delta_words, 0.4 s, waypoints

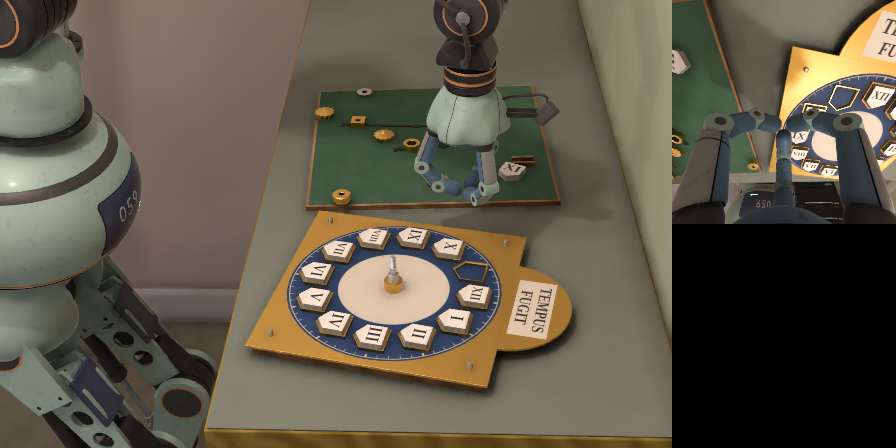R 120 708 1060, -1 100 1, -60 0 -80, 8, tips 0 -12 132, 10 6 133, -11 6 133. Base. Camera 781, -3 57 82, 100 5 0

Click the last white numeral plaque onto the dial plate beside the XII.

R right 26 away 47 ccw 26 open 1t500500500i500500500m500500500 B500500500
